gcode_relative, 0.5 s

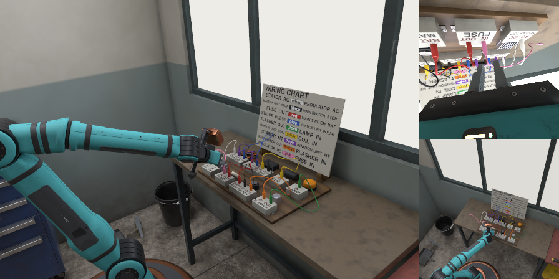R 427 -248 106, 79 -14 -60, 18 98 0, 20. Base. Camera -547 -692 658, 83 40 -39, 40 -91 -10

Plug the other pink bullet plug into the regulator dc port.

G91 G1 X36.9 Y23.3 Z16.7 A4.1 B18.9 C-3.0 S80.3
